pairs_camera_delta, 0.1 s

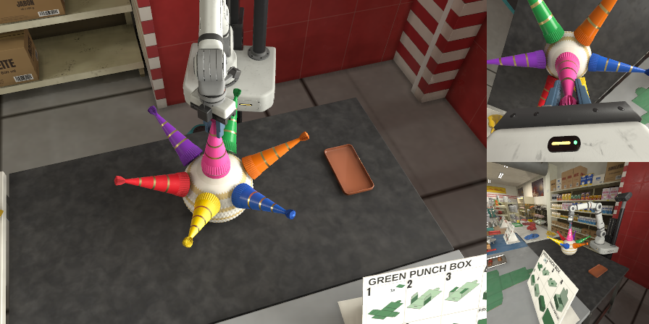R -78 -86 1234, -1 61 79, 83 45 -34, 27. Base. Camera 1290, 1 -61 -79

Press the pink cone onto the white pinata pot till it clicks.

position x=+0 y=+5 z=+7 rotation rx=-0.1 ry=+0.0 rz=+0.0 grip=-27
